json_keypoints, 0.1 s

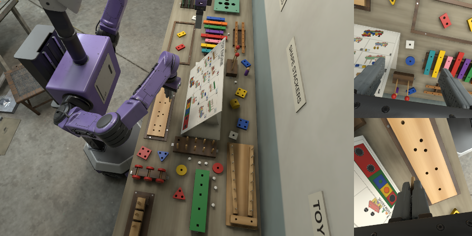R 438 -24 134, 0 -1 -100, -96 29 0, 7. L 530 320 303, 0 0 -100, 0 100 0, 94. Base. Camera 551 -605 950, -6 49 -87, 99 14 1
{"right": {"points": [437.3, -23.3, 253.8, 450.3, -27.9, 133.9, 424.7, -20.3, 133.8]}, "left": {"points": [529.9, 320.3, 423.0, 529.9, 377.4, 303.0, 529.9, 263.4, 302.9]}, "base": [0.0, 0.0, 0.000]}

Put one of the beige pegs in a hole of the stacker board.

{"right": {"points": [409.2, 34.7, 237.0, 419.3, 33.8, 117.1, 399.4, 35.9, 117.0]}, "left": {"points": [530.0, 320.3, 422.9, 530.0, 377.3, 302.9, 530.0, 263.3, 302.9]}}
